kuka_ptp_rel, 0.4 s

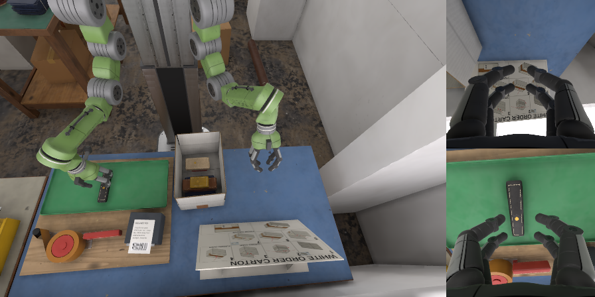R joints 11 -14 55 67 53 -138 -47, 472 -273 895, -1 1 -100, 3 100 1, 49, tips 18 -33 147, 18 33 146, -18 32 146, -18 -33 147. L joints 26 -17 56 92 55 -132 -66, 499 370 1033, 44 9 -89, -1 99 10, 20, tips 18 18 147, 18 -18 146, -18 -18 146, -18 18 146. Torso joints 769. Base. Camera 786 160 1713, -47 8 -88, 8 100 5

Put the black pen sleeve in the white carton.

R: PTP_REL {A1 0.43, A2 0.23, A3 -0.46, A4 -0.02, A5 -0.36, A6 0.43, A7 -1.23}
L: PTP_REL {A1 -0.07, A2 0.01, A3 0.01, A4 -0.01, A5 -0.04, A6 -0.01, A7 0.05}
L: GRIP(20.0)
